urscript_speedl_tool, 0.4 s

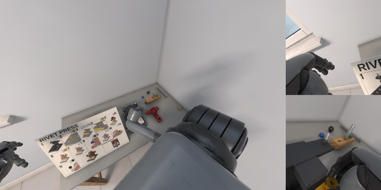R -36 701 437, -16 98 11, 57 0 82, 19, tips 15 31 123, 25 67 124, 6 64 124, -13 41 60. L -544 490 96, 1 100 1, 82 0 -58, 96, tips 17 13 122, 29 -106 123, 6 -107 125, -18 -107 121. Base. Head -44 47. Camera 1547, 0 73 69, 100 0 0

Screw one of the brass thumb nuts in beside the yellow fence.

speedl(in_tool([0.000, 0.001, 0.000, 0.22, -0.01, -1.11]), a=5) # right
rq_move(194) # right
set_thumb([-0.004, -0.038, 0.011]) # right
set_index([0.000, 0.024, 0.005]) # right
set_middle([0.000, 0.022, 0.006]) # right
set_ring([0.000, 0.000, 0.006]) # right
speedl(in_tool([0.000, 0.000, 0.000, 0.00, 0.00, 0.00]), a=5) # left
rq_move(0) # left
set_thumb([0.000, 0.000, 0.000]) # left
set_index([0.000, 0.000, 0.000]) # left
set_middle([0.000, 0.000, 0.000]) # left
set_ring([0.000, 0.000, 0.000]) # left
set_base([0.000, 0.000, 0.000])
set_head([0.00, 0.00])
